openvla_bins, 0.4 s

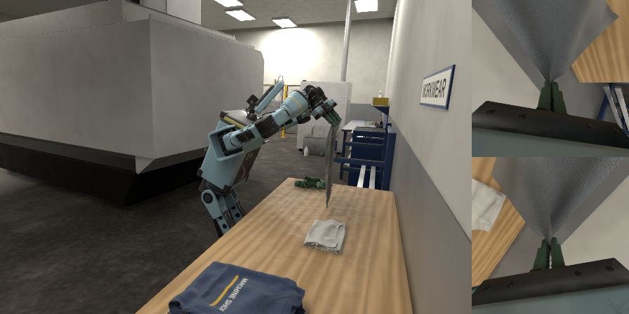R 507 -170 1541, 63 77 -13, 73 -53 43, 6. L 608 -220 1778, 63 77 -13, -18 31 94, 3. Base. Camera 1449, 2 -98 -20

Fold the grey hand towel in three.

152 140 119 126 128 125 16 152 139 120 126 129 126 0 128 128 128
